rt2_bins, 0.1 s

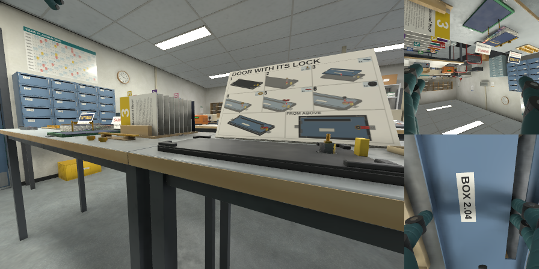R 554 -319 29, 0 9 -100, 10 -99 -9, 108, tips 0 -64 145, 12 62 147, -12 62 147. L 206 578 335, 65 58 -50, -63 78 8, 126, tips 0 75 145, 12 -74 147, -12 -74 147. Base. Camera 166 54 60, 81 58 -9, 58 -81 0

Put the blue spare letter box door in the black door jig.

0 128 128 128 128 128 128 35 128 128 128 128 128 128 128 128 128 128 128 128 128 128 128 0 128 128 128 128 128 128 128 128 128 128 128 128
